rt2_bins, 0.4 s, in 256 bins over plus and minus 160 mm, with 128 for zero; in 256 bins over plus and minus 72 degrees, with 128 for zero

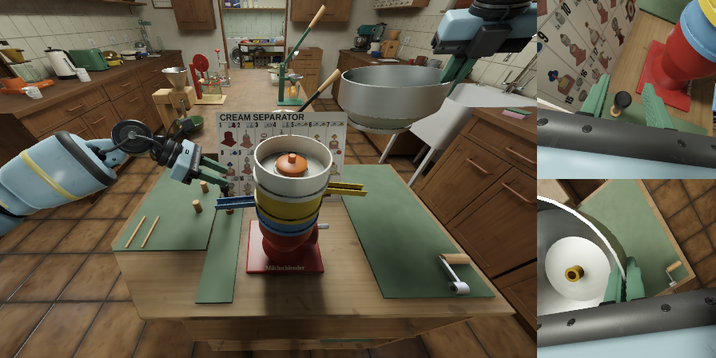R 603 -359 1178, 23 -16 -96, -37 -93 7, 3. L 580 125 965, 14 -77 -62, -98 -18 1, 44. Base. Head 0 42. Camera 209 0 1286, 74 0 -67, 0 -100 0

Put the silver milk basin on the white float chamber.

0 89 186 155 127 128 134 254 128 128 128 128 128 128 153 128 128 128 128 128
